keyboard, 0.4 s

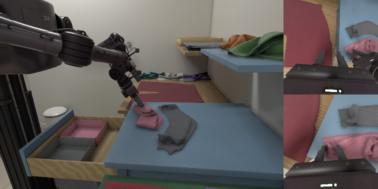R -21 347 847, 50 86 11, 31 -6 -95, 37. L -27 251 988, 52 83 -19, -14 -14 -98, 40. Base. Camera 510, -1 33 94, 100 4 0

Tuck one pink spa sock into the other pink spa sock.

R> d3 s8 x10
